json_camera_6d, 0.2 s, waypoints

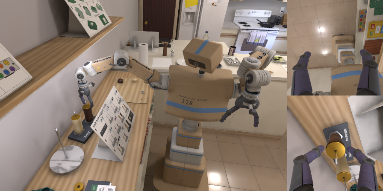R -392 61 1207, -1 83 56, 80 34 -50, 60, tips 0 -37 146, 0 40 147. L 450 126 818, 0 83 56, -98 -12 17, 126, tips 0 75 146, 0 -74 147. Base. Camera 902, 1 -83 -56
{"right": {"position": [-0.392, 0.061, 1.207], "rotation": [0.603, -0.445, 0.662, 0.798, 0.344, -0.495], "gripper": 0.060, "thumb": [0.000, -0.037, 0.146], "index": [0.000, 0.040, 0.147]}, "left": {"position": [0.450, 0.126, 0.818], "rotation": [-0.206, 0.550, -0.810, -0.979, -0.119, 0.168], "gripper": 0.126, "thumb": [0.000, 0.075, 0.146], "index": [0.000, -0.074, 0.147]}, "base": [0.000, 0.000, 0.000]}

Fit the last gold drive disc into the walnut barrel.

{"right": {"position": [-0.374, 0.034, 1.224], "rotation": [0.617, -0.433, 0.657, 0.787, 0.352, -0.506], "gripper": 0.070, "thumb": [0.000, -0.043, 0.146], "index": [0.000, 0.043, 0.147]}, "left": {"position": [0.450, 0.125, 0.818], "rotation": [-0.206, 0.549, -0.810, -0.979, -0.119, 0.168], "gripper": 0.126, "thumb": [0.000, 0.075, 0.146], "index": [0.000, -0.074, 0.147]}, "base": [0.000, 0.000, 0.000]}
